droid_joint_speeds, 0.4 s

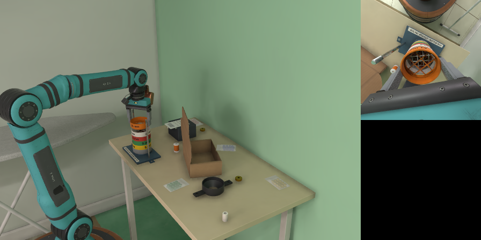R joints -14 -15 113 0 82 -18, 491 104 170, 0 0 -100, -53 85 0, 91. Camera -273 -1287 870, 54 74 -41, 80 -60 -3

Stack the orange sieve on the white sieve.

[0.01, 0.00, 0.01, 0.00, -0.01, -0.01, 0.23]
